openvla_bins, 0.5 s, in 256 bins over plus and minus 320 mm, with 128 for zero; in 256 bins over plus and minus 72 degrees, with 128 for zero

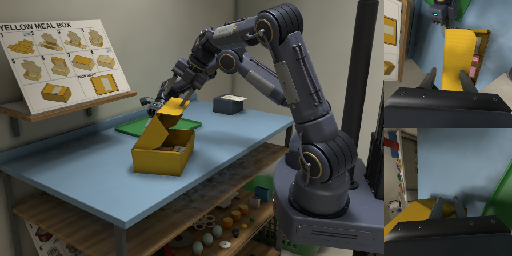R -173 27 1439, -38 80 -46, 11 53 84, 26. L -57 -103 1267, -54 76 35, 82 57 3, 56. Base. Camera 1346, 1 -95 -31

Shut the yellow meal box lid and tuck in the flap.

128 128 128 128 128 128 60 132 145 133 129 126 135 129 128 128 128
